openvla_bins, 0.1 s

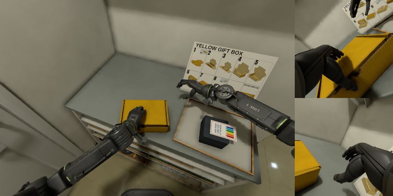R 177 -32 686, -53 37 76, -42 -90 14, 53, tips 12 6 104, 17 72 105, 3 72 105, -10 72 102, -23 74 92. L -29 108 662, 16 32 93, -24 93 -27, 81, tips 13 10 103, 18 -88 105, 3 -90 105, -11 -90 102, -24 -88 86. Base. Camera 1421, 0 -63 -78

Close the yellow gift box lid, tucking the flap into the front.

141 136 117 138 131 126 168 128 128 128 128 128 128 128 128 128 128 128 128 128 128 128 127 123 132 128 128 128 255 128 128 128 128 128 128 128 128 128 128 128 128 128 128 128 128 128 128
